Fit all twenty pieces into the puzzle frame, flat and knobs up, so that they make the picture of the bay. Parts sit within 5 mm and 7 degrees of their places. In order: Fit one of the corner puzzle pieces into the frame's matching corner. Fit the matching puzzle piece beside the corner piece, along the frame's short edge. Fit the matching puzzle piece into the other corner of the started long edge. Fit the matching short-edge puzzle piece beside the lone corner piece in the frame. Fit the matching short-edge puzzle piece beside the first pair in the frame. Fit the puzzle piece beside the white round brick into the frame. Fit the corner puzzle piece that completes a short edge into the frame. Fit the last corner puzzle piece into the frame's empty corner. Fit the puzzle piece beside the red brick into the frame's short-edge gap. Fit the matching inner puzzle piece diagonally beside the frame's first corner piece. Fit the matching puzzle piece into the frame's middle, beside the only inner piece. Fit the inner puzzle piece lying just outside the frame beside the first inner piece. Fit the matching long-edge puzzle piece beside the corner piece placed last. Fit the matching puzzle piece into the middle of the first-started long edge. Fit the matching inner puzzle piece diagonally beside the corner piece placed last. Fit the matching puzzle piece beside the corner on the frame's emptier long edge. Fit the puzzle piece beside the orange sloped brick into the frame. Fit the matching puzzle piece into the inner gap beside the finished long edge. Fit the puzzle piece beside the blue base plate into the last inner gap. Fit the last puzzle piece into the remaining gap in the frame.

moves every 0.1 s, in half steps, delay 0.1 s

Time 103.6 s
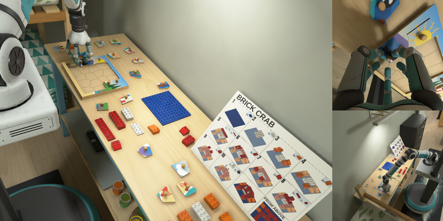C541 R420680535500600500552500414046t500470647i528491647m519527646r482524647l472491646e417552458

R573460471500496500500m499498500
R600476460
R617486454500496500500
R624490453
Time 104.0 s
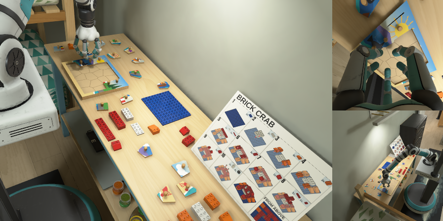C541 R434671530500600500553500415047t500469647i530491647m519526646r482525647l470491646e424544452

R627492450499496499500
R627492450499496499500
R624492450500496500500
R619492451500496500500
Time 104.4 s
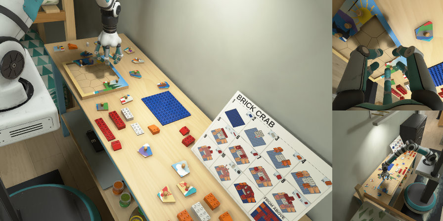C541 R462669519500600500556500417046t500469647i530491647m519525646r482525647l470491646e437540447

R605492457
R586494466500498497500
R553496479500498497500
R525498488
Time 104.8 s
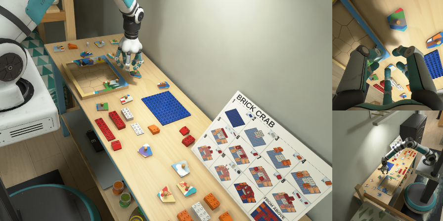C541 R484668510500600500558500418046t500469647i530491647m519525646r482525647l470491646e448540442

hold
R500502497500500500500
hold
R500500497
R500500497
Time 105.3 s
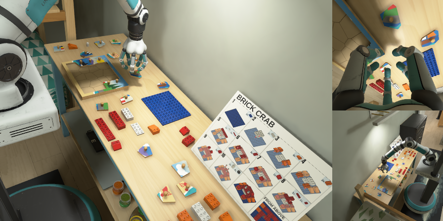C541 R488667509500600500558500419046t500469647i530491647m519525646r482525647l470491646e450540441

hold
R500500497
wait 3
B500501500
B499506500
R500500497 B499514500
B499522500
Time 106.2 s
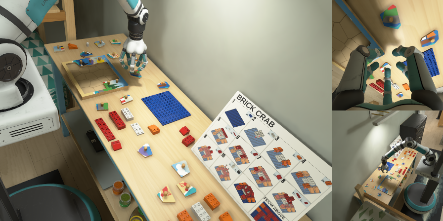C541 R488667509500600500558500419046t500469647i530491647m519525646r482525647l470491646e449540442

R497502500 B499530501
B499536501
B499542501
B499547501
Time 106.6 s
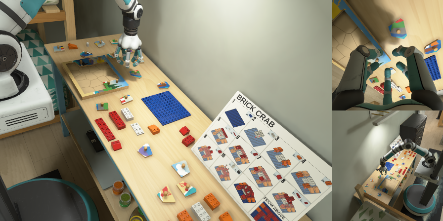C541 R480667519500600500558500419046t500469647i530491647m519525646r482525647l470491646e442540452

B498551501
B498555501
B498559501
B498561501
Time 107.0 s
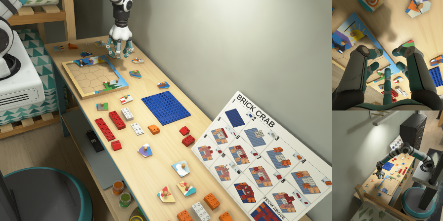C541 R467667537500600500559500419046t500469647i530491647m519525646r482525647l470491646e429540469

B498562501
B498563501
B498563501
B498561501
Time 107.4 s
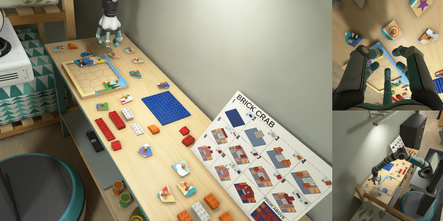C541 R450667559500600500559500419046t500469647i530491647m519525646r482525647l470491646e413540491

B498559501
B498556500
B499552500
B498546500
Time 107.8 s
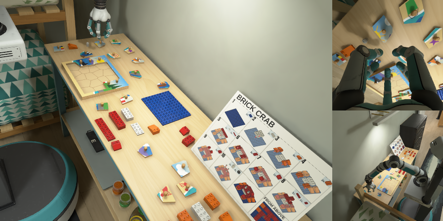C541 R434670585500600498559499419046t500469647i530491647m519525646r482525647l470491646e397537510

B498541501
B498536501
B499530501
B499523501
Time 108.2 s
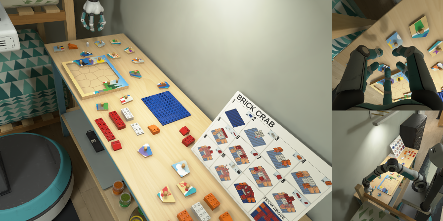C541 R424667596500600500559500419046t500469647i530491647m519525646r482525647l470491646e386535523

B500515500
B500508500
hold
hold
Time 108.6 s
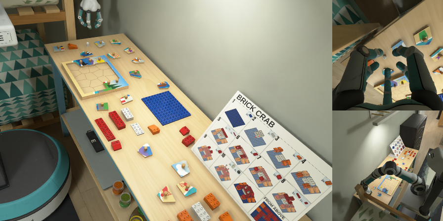C541 R419667602500600500559500419046t500469647i530491647m519525646r482525647l470491646e381535529

hold
hold
R499500496
R504502490500494500500
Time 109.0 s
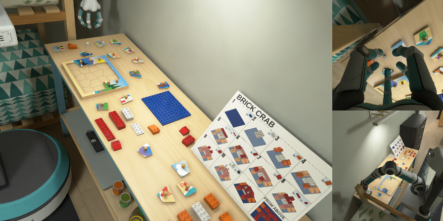C541 R419667601500600500559500419046t500469647i530491647m519525646r482525647l470491646e381535529

R514506486500484500500
R538514475500462500500
R560522464500442500500
R570526456500434500500
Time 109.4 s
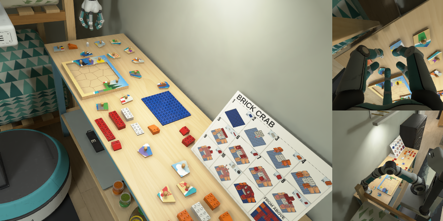C541 R423669599500600500570500429046t500469647i530491647m519525646r482525647l470491646e383536528

R563526458500436500500
R545518471500454500500
R524510481500474500500
R508504491501488499500
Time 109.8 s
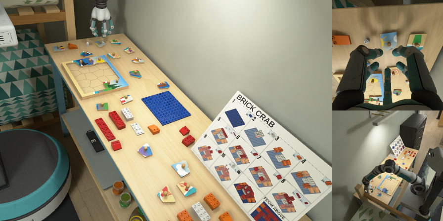C541 R436674591500600500594500465046t500469647i530491647m519525646r482525647l470491646e391539526

hold
hold
R494504503t500502500i498500500m499499500r501498500l501500500
R489512511t500505500i495501500m497496500r503496500l504501500
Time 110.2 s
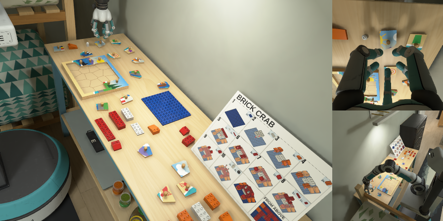C541 R437674591501600500595499470046t500469647i530491647m519525646r482525647l470491646e391539526

R483524520t500505500i495502500r503496500
R482534524t500505500i495502500m497496500r503496500l504501500
R486540520t500505500i494502500m497496500r503496500l504501500
R490542510501500501500t500505500i494502500m497496500r503496500l504501500
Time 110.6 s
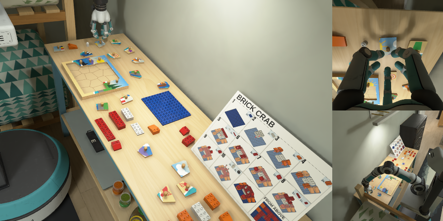C541 R434679595501600500595499470036t500474647i525492647m516521646r485521647l474492646e391543530

R494540503t500505500i494502500m497496500r503496500l504501501
R497534500t500505500i494502499m497496500r503495500l504501500
R500526497t500505500i494502500m497496500r503495500l505502500
R500516497500500500500t500505500i494502500m497496500r504495500l505502500
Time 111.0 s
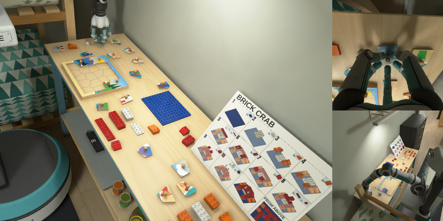C541 R433687597500600500595500469025t500481647i518494647m512517647r488516647l478493647e392549533

R499508496t500505500i495502500m497496500r504495500l505502500
R499502496t500505500i494502500m497496500r504495500l505502500
Rt500506500i494502500m497496500r504495500l506502500
Rt500502500i499500499m496495500r501499499l506502500
